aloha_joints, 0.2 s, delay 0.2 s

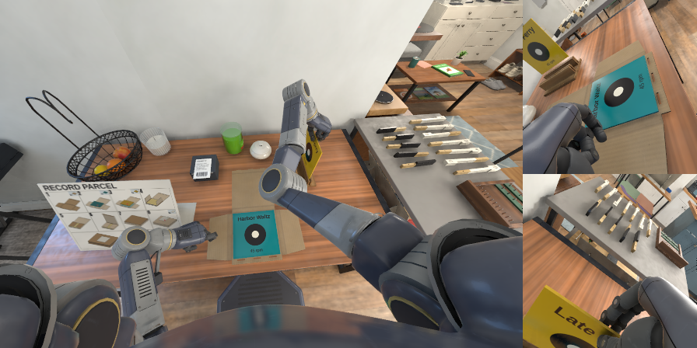R joints -26 65 52 52 -82 -91 73, 611 -275 236, 0 0 -100, -1 -100 0, 0, tips 15 40 124, 24 53 125, 5 54 125, -10 42 57, -22 41 51. L joints 2 -19 23 111 50 -95 -90, 274 187 77, 3 -9 -100, -34 94 -9, 27, tips 16 -18 106, 16 -76 108, 6 -43 74, -10 -40 66, -22 -39 60. Torso joints 617. Base. Camera 105 -7 743, 57 -5 -82, -9 -100 0
[0.036, -0.327, 0.405, 1.936, 0.866, -1.659, -1.576, 0.28, 0.016, -0.018, 0.106, 0.016, -0.076, 0.108, 0.006, -0.043, 0.074, -0.010, -0.040, 0.066, -0.022, -0.039, 0.060, -0.453, 1.134, 0.905, 0.914, -1.438, -1.582, 1.280, 0.00, 0.015, 0.040, 0.124, 0.024, 0.053, 0.125, 0.005, 0.054, 0.125, -0.010, 0.042, 0.057, -0.022, 0.041, 0.051, 0.617, 0.000, 0.000, 0.000]

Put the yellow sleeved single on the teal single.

[0.036, -0.327, 0.404, 1.936, 0.865, -1.658, -1.576, 0.28, 0.016, -0.018, 0.106, 0.016, -0.077, 0.107, 0.006, -0.043, 0.074, -0.010, -0.040, 0.065, -0.021, -0.039, 0.060, -0.701, 1.056, 0.926, 1.223, -1.454, -1.707, 1.183, 0.00, 0.017, 0.059, 0.117, 0.022, 0.044, 0.122, 0.005, 0.045, 0.121, -0.011, 0.042, 0.056, -0.021, 0.041, 0.052, 0.617, 0.000, 0.000, 0.000]
